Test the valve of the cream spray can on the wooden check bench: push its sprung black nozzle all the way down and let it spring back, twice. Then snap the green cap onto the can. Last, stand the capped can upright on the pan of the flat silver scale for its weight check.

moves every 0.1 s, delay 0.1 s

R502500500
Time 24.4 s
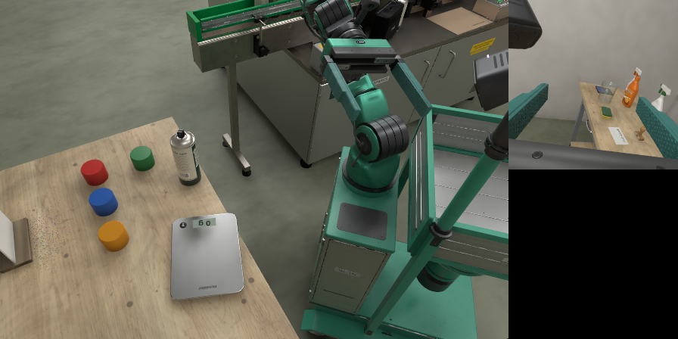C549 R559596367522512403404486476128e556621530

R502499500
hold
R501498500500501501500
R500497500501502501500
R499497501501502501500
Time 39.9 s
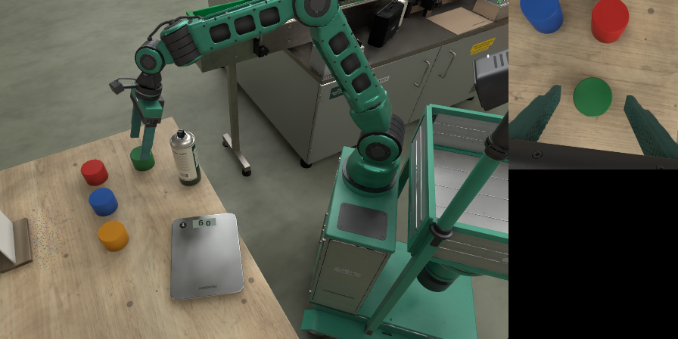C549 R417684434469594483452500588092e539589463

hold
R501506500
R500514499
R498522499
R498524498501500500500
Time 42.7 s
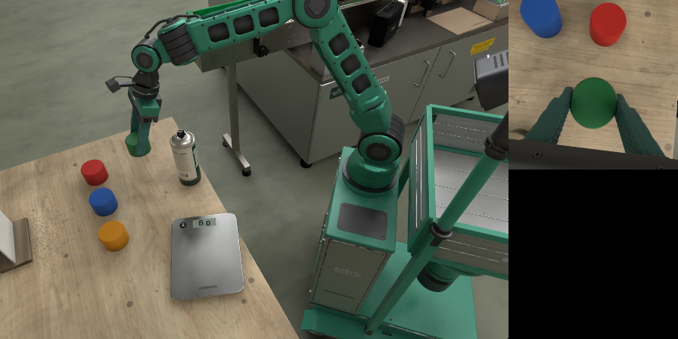C549 R416679434469594484455500589059e538589461

R505444497500503500500
R511446494500503500500
R519450490500503500500
R528457483500503500500
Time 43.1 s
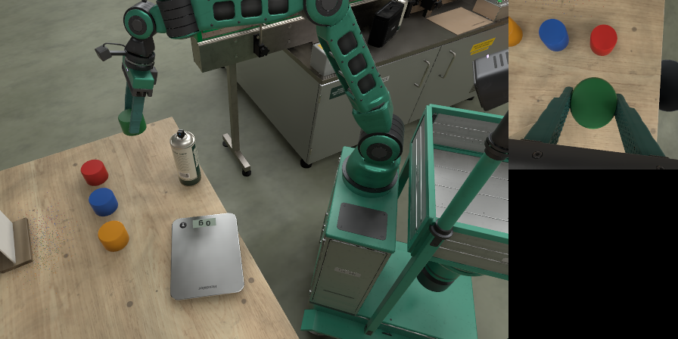C549 R418657432469594486458500591059e543585457

R536469478500504500500
R541481474500503500500
R543491475500502500500e524489495
R538498477
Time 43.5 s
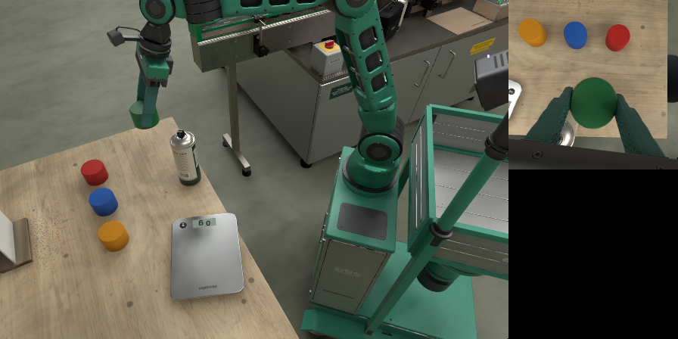C549 R435646421467594487462500593059e560577452

R529500483499501500500
R517500490
R509499496
hold
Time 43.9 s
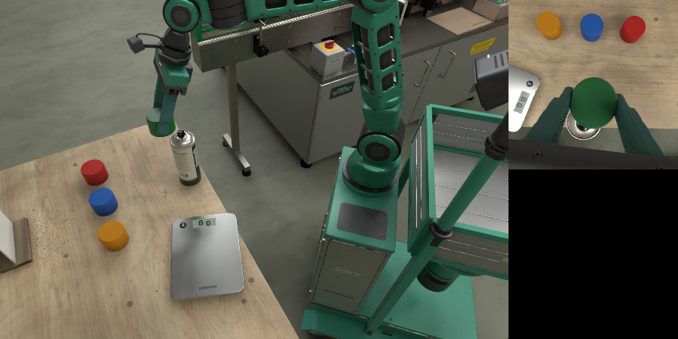C549 R443646416467594487463500593059e567574451

R502499500
hold
R507499502
R516500504
R524505505
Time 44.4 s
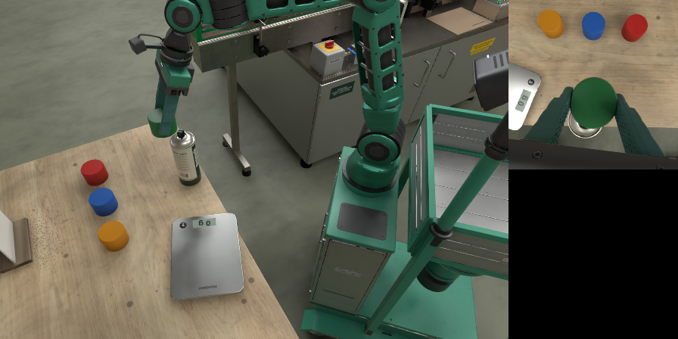C549 R445646417467594487463500593059e570573451

R526513506501500500500
R520519505
R511520503500500499500
R504517501
